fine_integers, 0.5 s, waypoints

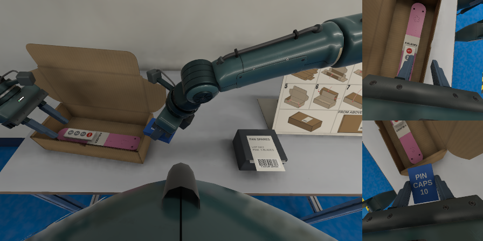R 387 58 135, 18 44 -88, 92 -40 -1, 53. L 396 353 126, -6 -47 -88, -99 14 -1, 40. Base. Head 0 50. Camera 106 0 500, 64 0 -77, 0 -100 0
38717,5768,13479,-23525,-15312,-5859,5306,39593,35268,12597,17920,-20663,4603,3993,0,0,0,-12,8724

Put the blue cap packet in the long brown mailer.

41048,18160,9919,-21204,-17671,-5261,4263,39603,35271,12621,17919,-20662,4612,3993,4,4,0,-13,8723
